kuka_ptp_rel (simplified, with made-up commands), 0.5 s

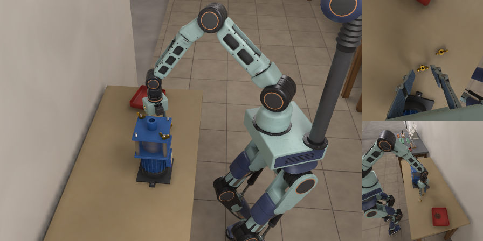R joints 45 45 16 105 -21 34 63, 440 -258 51, -1 0 -100, -98 -20 1, 53. Torso joints 357. Base. Camera 649 969 1212, -19 -72 -66, -97 25 0

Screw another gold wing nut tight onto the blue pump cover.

PTP_REL {A1 -1.10, A2 2.64, A3 -1.35, A4 -0.61, A5 -0.48, A6 -2.23, A7 0.71}
